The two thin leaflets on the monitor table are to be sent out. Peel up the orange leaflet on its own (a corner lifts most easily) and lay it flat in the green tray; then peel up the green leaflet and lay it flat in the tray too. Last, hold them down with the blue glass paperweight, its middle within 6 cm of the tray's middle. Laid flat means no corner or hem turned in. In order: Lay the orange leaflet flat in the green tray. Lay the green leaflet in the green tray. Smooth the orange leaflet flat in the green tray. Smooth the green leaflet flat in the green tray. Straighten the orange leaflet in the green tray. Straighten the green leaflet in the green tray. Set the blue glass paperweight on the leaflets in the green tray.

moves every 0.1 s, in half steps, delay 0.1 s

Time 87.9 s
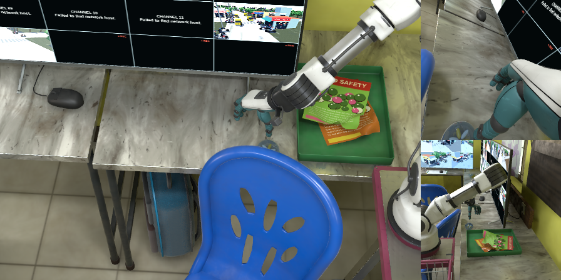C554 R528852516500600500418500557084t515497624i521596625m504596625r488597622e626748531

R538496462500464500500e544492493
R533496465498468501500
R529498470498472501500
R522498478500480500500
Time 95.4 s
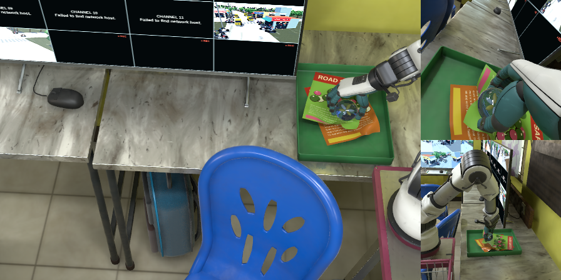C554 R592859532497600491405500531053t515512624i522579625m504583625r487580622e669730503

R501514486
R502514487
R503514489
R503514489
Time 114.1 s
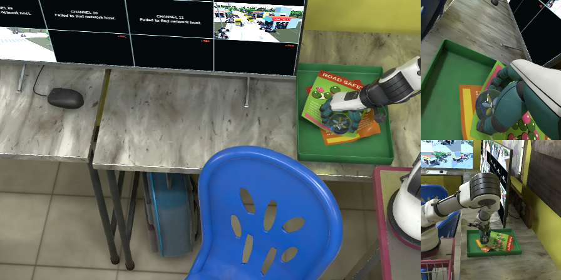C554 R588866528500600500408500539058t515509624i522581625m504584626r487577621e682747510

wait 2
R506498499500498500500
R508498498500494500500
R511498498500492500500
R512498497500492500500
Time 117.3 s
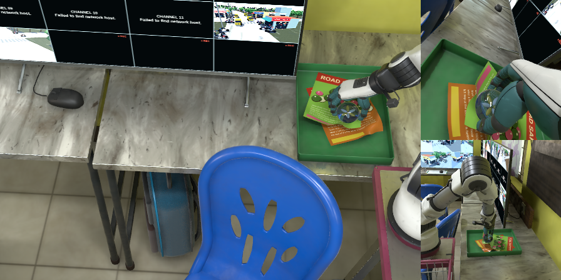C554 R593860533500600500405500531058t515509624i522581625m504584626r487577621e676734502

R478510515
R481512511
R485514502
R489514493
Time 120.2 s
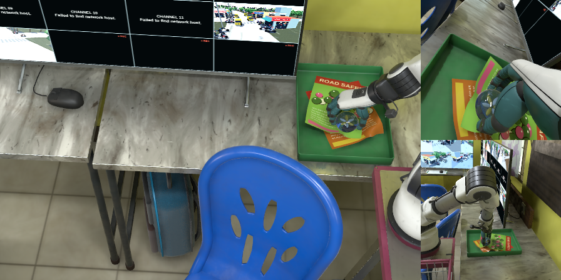C554 R593866529500600500405500531058t515510624i522581625m504584626r487577621e681742507

hold
hold
hold
hold
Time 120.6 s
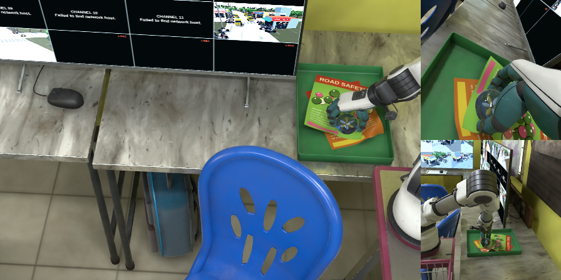C554 R593867528500600500405500531058t515510624i522581625m504584626r487577621e683744507

R502498499t501517498i499492499m500494499
Rt500506500i500497500m500498500r500499500
Rt500499500i500501500m500501500r500501500
Rt500497500i500503500m500503500r500504500
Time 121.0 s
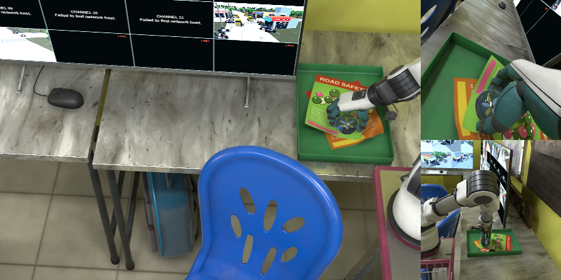C554 R593867528500600500405500531059t515508624i522581625m504584626r487577621e683745507

Rt500496500i500505500m500505500r500506500
Rt500490500i500513500m500511500r500516500
Rt500493500i500510500m500507500
hold
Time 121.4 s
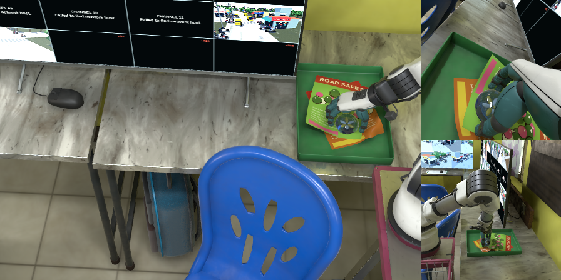C554 R593867528500600500405500531076t515501625i522591626m504593626r487589622e683745507

Rr501502500
Ri499500500
hold
Rt500501500
hold
R501494497
R501480497
R502462499
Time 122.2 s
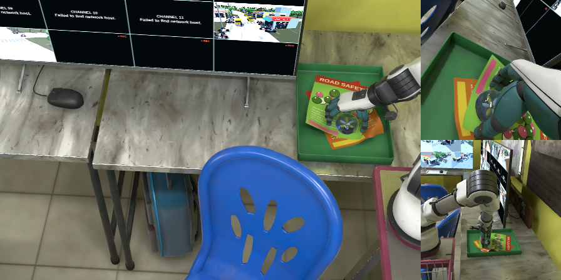C554 R593867528500600500405500531079t515500624i521594626m504594626r488594621e683744507

R502442499
R503428498
R511414498
R522408499
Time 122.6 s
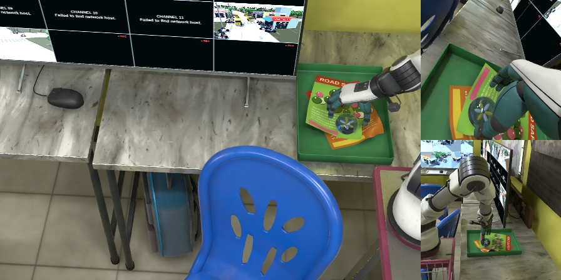C554 R593856528500600500405500531079t515500624i521594626m504594626r488594621e677732499

R536408498
R550410499
R557420499
R556428497
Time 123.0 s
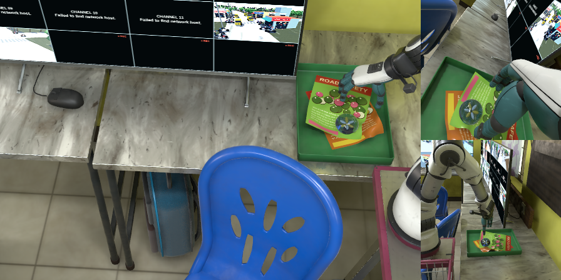C554 R602836528500600500405500531079t515500624i521594626m504594626r488594621e666710471

R544446500
R530464499
R516482500
R508492498
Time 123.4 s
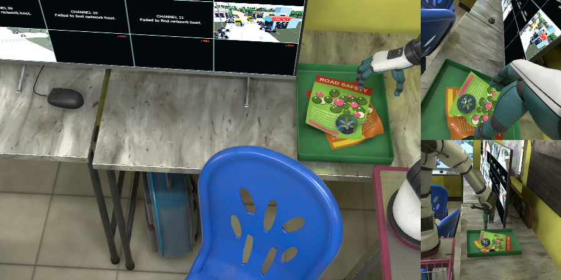C554 R609827528500600500405500531079t515500624i521594626m504594626r488594621e662706462

hold
hold
hold
hold
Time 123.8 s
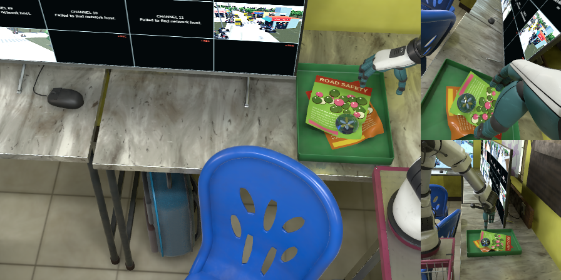C554 R610826528500600500405500531079t515500624i521594626m504594626r488594621e661706461

hold
hold
hold
hold
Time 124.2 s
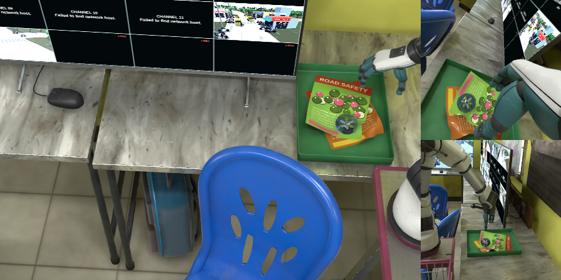C554 R610826528500600500405500531079t515500624i521594626m504594626r488594621e661706461

done
